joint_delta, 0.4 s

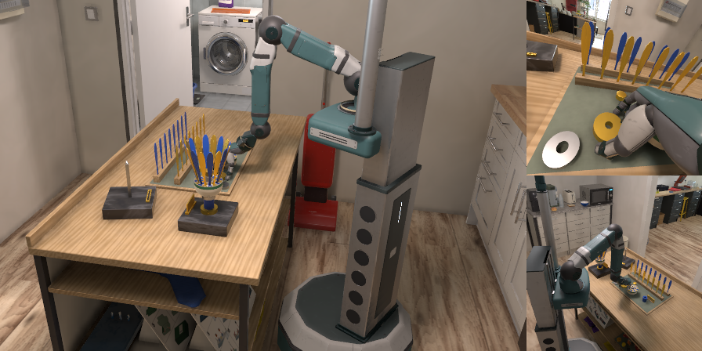R joints -34 58 123 -44 37, 449 297 25, -3 42 -91, 100 8 0, 41, tips 15 8 125, 15 85 126, 6 44 75. Torso joints 730. Base. Camera -770 1526 882, 57 -69 -45, -76 -64 3

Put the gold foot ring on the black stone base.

R500500500500500492t500504500i500493500m500500500 B500500500
